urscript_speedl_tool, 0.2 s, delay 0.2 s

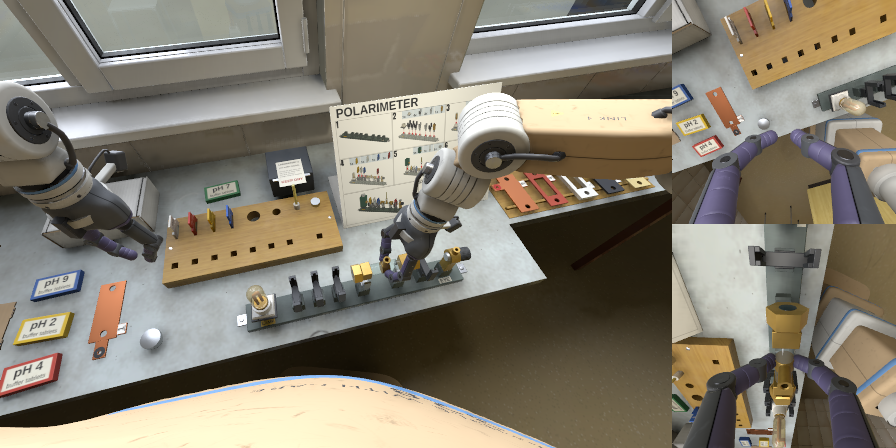R 100 513 251, -25 97 -6, 23 0 -97, 15, tips 0 -15 145, 0 16 146. L -305 398 213, 0 100 -2, 100 0 -9, 14, tips 0 16 146, 0 -15 147. Base. Head 5 56. Camera 645, 0 83 56, 100 0 0

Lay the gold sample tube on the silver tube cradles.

speedl(in_tool([-0.002, 0.000, 0.000, 0.02, -0.01, -0.01]), a=5) # right
rq_move(254) # right
set_thumb([0.000, 0.000, 0.000]) # right
set_index([0.000, 0.000, 0.000]) # right
speedl(in_tool([0.000, 0.000, 0.000, 0.00, 0.00, 0.00]), a=5) # left
rq_move(226) # left
set_thumb([0.000, 0.000, 0.000]) # left
set_index([0.000, 0.000, 0.000]) # left
set_base([0.000, 0.000, 0.00])
set_head([0.00, 0.00])
